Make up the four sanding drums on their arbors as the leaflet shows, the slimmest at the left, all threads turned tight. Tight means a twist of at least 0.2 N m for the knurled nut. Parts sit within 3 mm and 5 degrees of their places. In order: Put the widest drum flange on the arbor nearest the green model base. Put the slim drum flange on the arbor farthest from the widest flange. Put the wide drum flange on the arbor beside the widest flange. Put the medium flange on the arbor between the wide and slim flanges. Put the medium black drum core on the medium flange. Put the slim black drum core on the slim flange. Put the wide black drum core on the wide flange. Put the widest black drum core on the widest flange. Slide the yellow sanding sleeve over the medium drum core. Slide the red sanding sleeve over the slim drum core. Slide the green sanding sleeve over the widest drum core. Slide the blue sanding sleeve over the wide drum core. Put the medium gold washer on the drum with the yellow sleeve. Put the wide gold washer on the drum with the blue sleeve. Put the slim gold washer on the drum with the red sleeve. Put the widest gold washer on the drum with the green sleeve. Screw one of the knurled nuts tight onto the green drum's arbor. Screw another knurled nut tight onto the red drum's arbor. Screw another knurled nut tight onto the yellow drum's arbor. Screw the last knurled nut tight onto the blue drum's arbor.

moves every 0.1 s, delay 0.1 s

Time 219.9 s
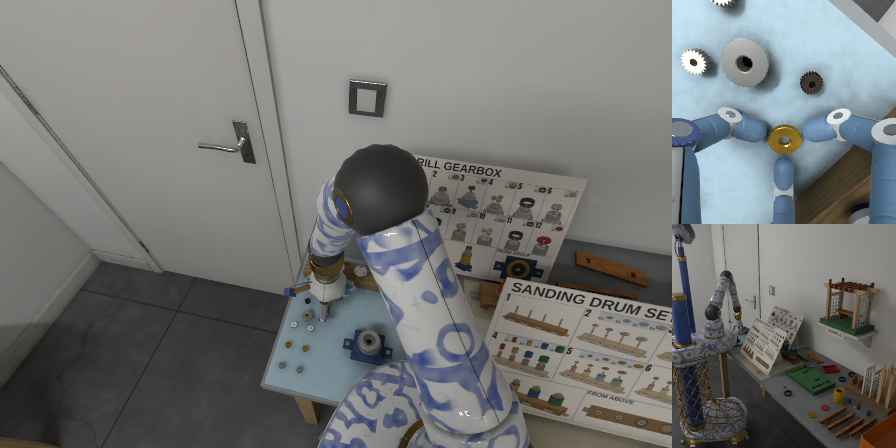C552 R497698342500600500518500598031t500477632i520512632m479512632e514562310

Ri496497501m504498501
Ri496497500m504498500
Rt500503500i496498500m504498500
Ri501500500m500500501
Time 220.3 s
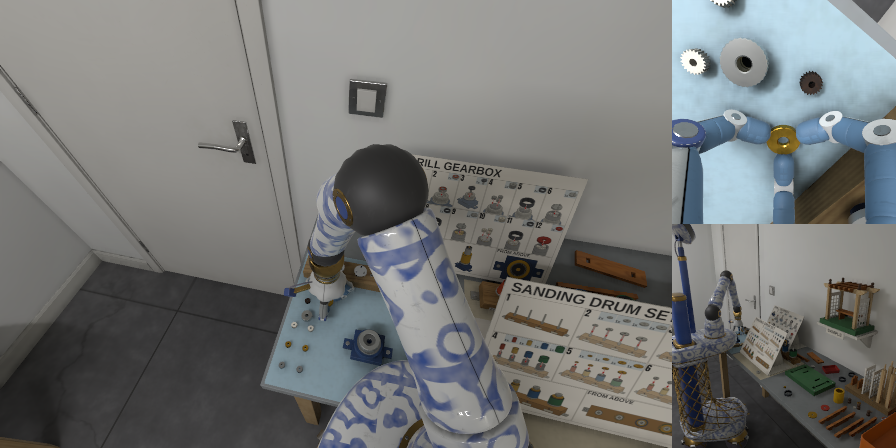C552 R497698342500600500518500598023t500480632i516509632m483510632e514562310

R500502500t500499500i498499499m501499499
R500499500t500501499i495498498m504498498
R500493500
R500483499t500502499i495498498m505498498
R500473500t500503499
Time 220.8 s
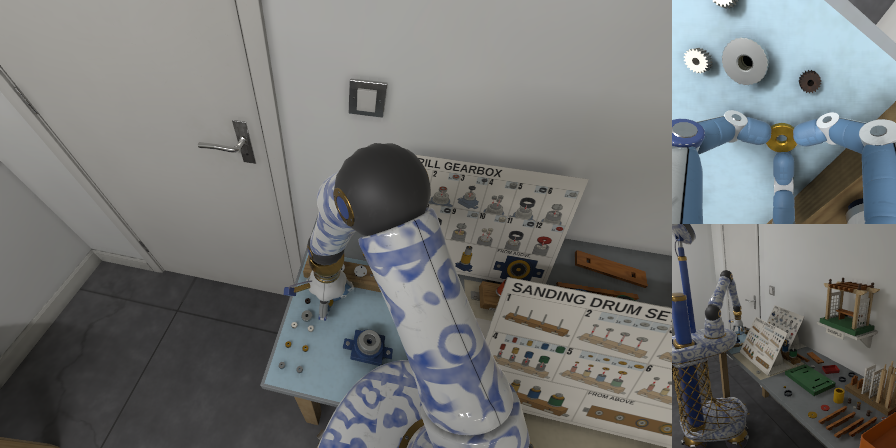C552 R497695342500600500518500598022t500479632i515509632m483509632e515560308

R502460500500501500500
R505451500500503500500i496498498m504498498
R515450500500506500500
R526456501499508499500
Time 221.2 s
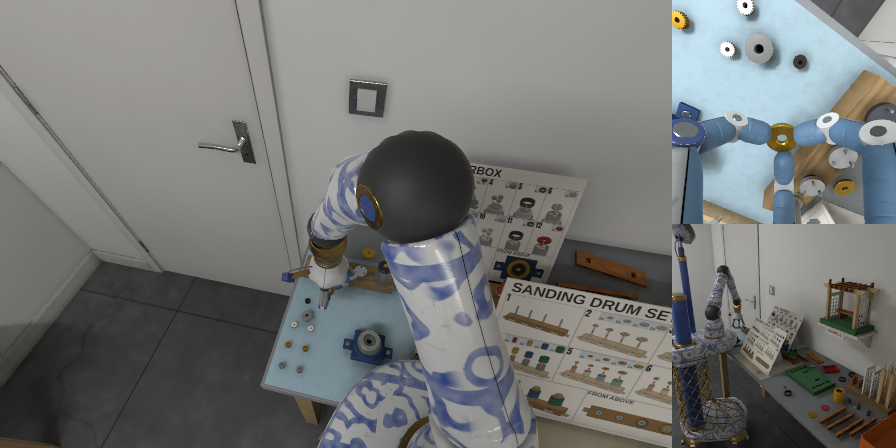C552 R500676342499600501522499598022t500480632i515509632m484510632e521549298

R539466502499509499500m504497498
R548475502499509500500
R554484502499509500500
R555490503499509499500
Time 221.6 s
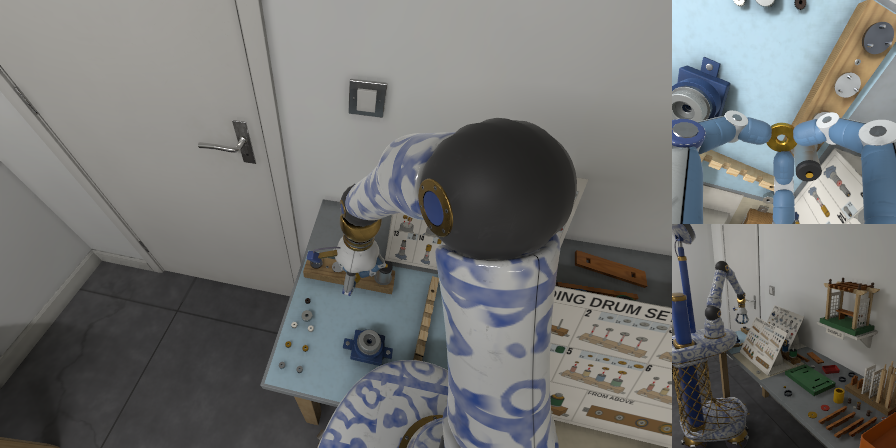C552 R518665343499600500534500594022t500480632i515509632m484509632e532542290

R556494503500509499500
R556496502500509499500
R556496502500509499500
R557496502499510499500
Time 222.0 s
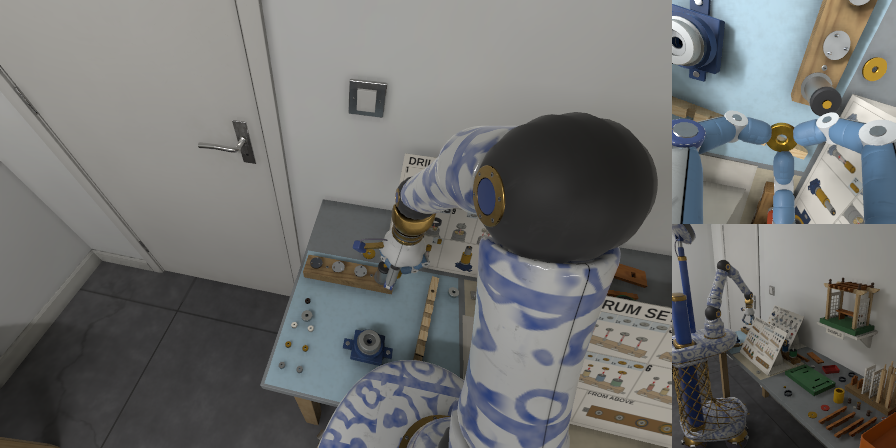C552 R542663344499600501546500589022t500480632i515509632m484509632e540540289

R556496502500509499500
R556496502500509499500i497497498
R556496502500509500500
R556496502500509500500
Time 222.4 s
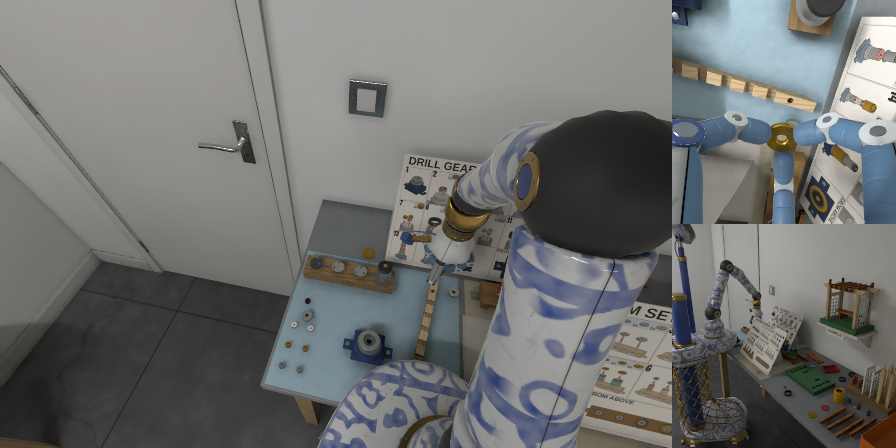C552 R565661345499600500558500582022t500480632i515509632m484509632e548541291

R557496502500509499500e514506509
R556496501500509499500
R555498500500509499500
R556499497500509499500
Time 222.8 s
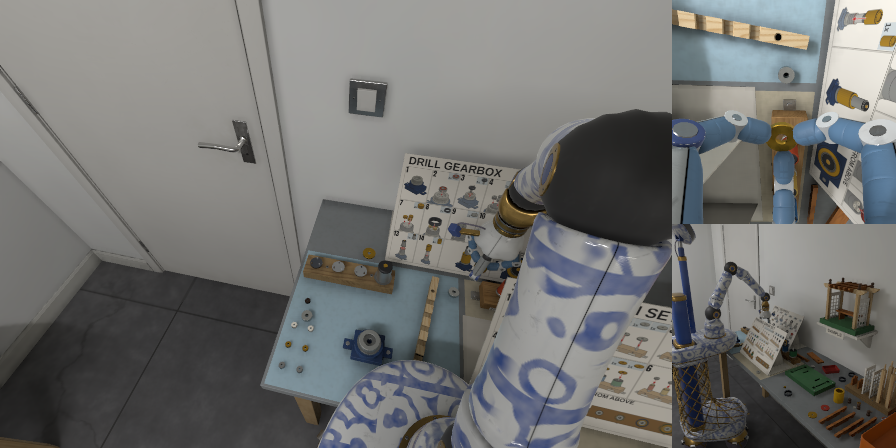C552 R589660346499600500568500573022t500479632i515508632m484509632e555544295

R556501494500509499500
R554502493500509499500
R554505491500509499500
R551506490500509499500
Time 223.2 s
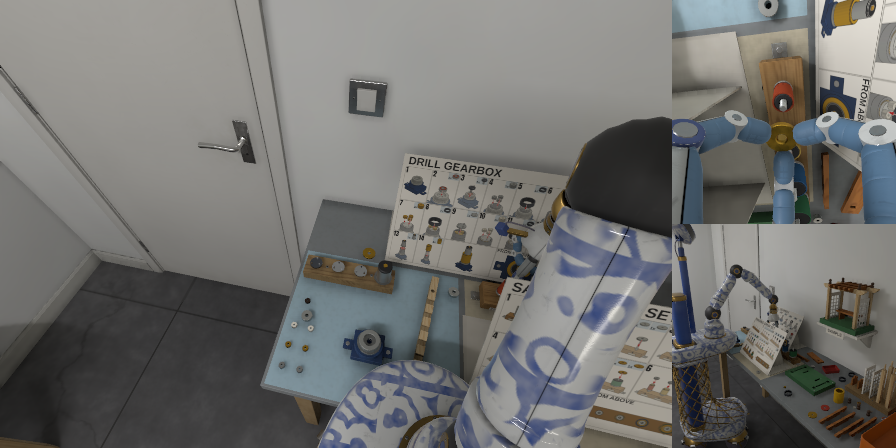C552 R612661344499600500577500564022t500479632i515508632m484509632e566548299

R541505491500507500500
R530504493500505500500
R515502496
hold
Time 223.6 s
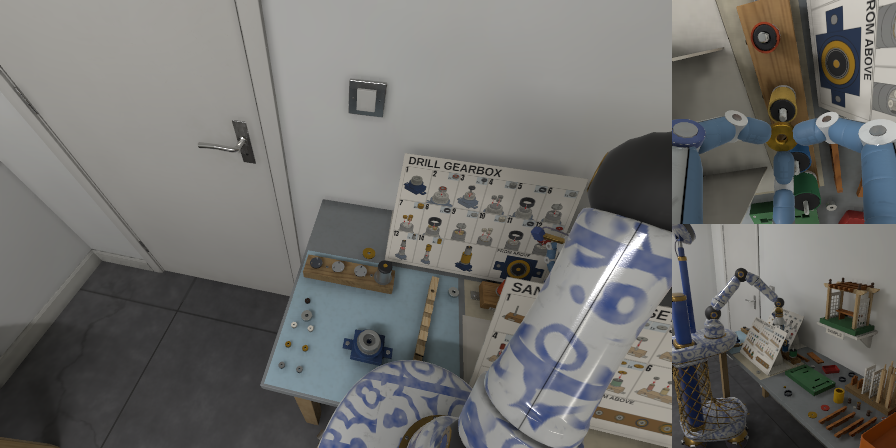C552 R625663341499600500582501557022t500479632i515508632m484509632e573553301

R500499500501500499500
hold
Rt500503498m503496498
R499502500
